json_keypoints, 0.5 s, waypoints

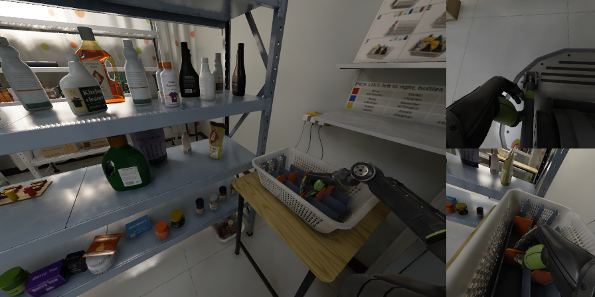R 341 -577 812, 11 32 -94, 99 -13 7, 0, tips 15 40 125, 24 52 125, 7 55 125, -10 43 56, -22 42 51. L 61 179 320, -30 -48 -82, -74 -43 52, 17, tips 15 -30 124, 23 -62 125, 6 -63 125, -10 -41 66, -21 -39 60. Base. Head -29 29. Camera 97 -46 1286, 77 -42 -48, -48 -88 0
{"right": {"points": [327.7, -615.5, 924.9, 331.4, -575.3, 811.5, 351.2, -577.9, 813.0], "thumb": [14.9, 39.6, 124.6], "index": [24.4, 51.9, 125.1], "middle": [6.7, 54.7, 125.0], "ring": [-10.1, 43.2, 55.8], "little": [-22.3, 42.2, 51.1]}, "left": {"points": [96.8, 236.7, 418.7, 46.8, 171.1, 329.5, 74.3, 187.3, 310.0], "thumb": [15.0, -30.4, 124.1], "index": [23.4, -62.4, 125.5], "middle": [5.8, -63.1, 125.2], "ring": [-9.7, -40.7, 66.2], "little": [-21.0, -38.7, 59.9]}, "base": [0.0, 0.0, 0.000], "head": [-0.499, 0.498]}

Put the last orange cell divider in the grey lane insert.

{"right": {"points": [327.6, -615.1, 924.7, 321.8, -573.7, 810.6, 360.3, -578.7, 813.4], "thumb": [15.6, 30.3, 124.7], "index": [24.1, 63.4, 125.1], "middle": [6.6, 65.0, 125.1], "ring": [-10.1, 41.4, 61.5], "little": [-21.7, 40.5, 55.3]}, "left": {"points": [96.3, 237.5, 418.0, 46.2, 171.7, 329.1, 74.1, 188.2, 309.3], "thumb": [15.0, -30.5, 124.1], "index": [23.4, -63.0, 125.5], "middle": [5.8, -63.5, 125.3], "ring": [-9.7, -40.7, 65.8], "little": [-20.8, -38.6, 59.9]}, "base": [-0.2, -0.3, 0.000]}
